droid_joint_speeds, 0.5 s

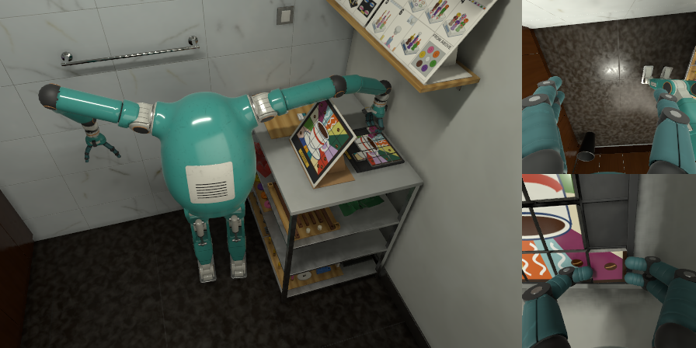R joints 49 101 -105 38 -26 68 105, 165 -829 880, -6 -1 -100, 99 14 -6, 41, tips 0 -30 130, 12 28 131, -12 28 131. L joints 40 118 -78 121 -87 36 -74, 223 520 812, 0 0 -100, 0 -100 0, 126, tips 0 75 145, 12 -74 147, -12 -74 147. Torso joints 466. Base. Camera -1231 -33 2109, 68 -11 -72, -15 -99 1

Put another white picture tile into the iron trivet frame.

[0.00, 0.00, 0.00, 0.00, 0.00, 0.00, 0.00, 0.64, 0.000, -0.028, 0.009, 0.000, 0.024, 0.006, 0.000, 0.024, 0.006, 0.00, 0.00, 0.00, 0.00, 0.00, 0.00, 0.00, 0.00, 0.000, 0.000, 0.000, 0.000, 0.000, 0.000, 0.000, 0.000, 0.000, 0.000, 0.000, 0.000, 0.000]
